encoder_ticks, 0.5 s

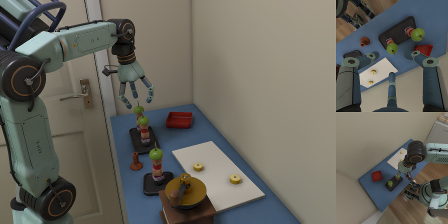R joints -25 -19 96 -7 81 8, 336 117 213, 16 5 -99, 95 28 16, 64, tips 0 -40 147, 35 20 147, -34 20 147. Torso joints 84. Base. Camera -15 -738 605, 43 79 -44, 86 -51 -5
1761,1835,3146,1971,2970,2142,64,0,-40,147,35,20,147,-34,20,147,84,0,0,2048

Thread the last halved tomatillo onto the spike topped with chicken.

1714,1721,3189,1935,2932,2182,88,0,-52,147,45,26,147,-45,26,147,84,0,0,2048
